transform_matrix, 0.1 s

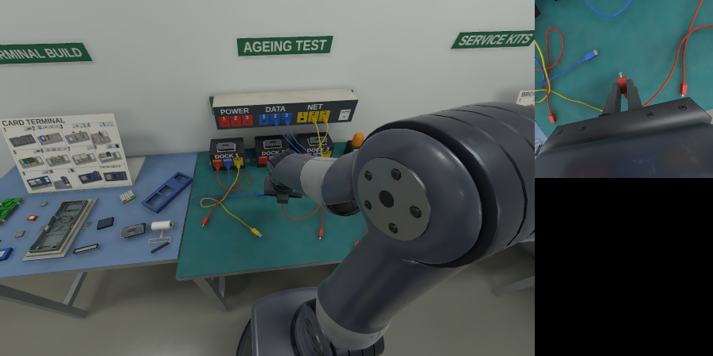R 425 51 116, 33 -8 -94, -20 -98 1, 13. Base. Head -6 47. Camera 19 145 654, 68 -7 -73, -10 -99 0
matrix: 0.924 -0.202 0.325 0.425 -0.187 -0.979 -0.078 0.051 0.334 0.011 -0.942 0.116; gripper: 0.013
base: 0.000 0.000 0.000
head: -0.104 0.821

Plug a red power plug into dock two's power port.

matrix: 0.932 -0.150 0.330 0.460 -0.139 -0.989 -0.057 0.077 0.335 0.008 -0.942 0.081; gripper: 0.000
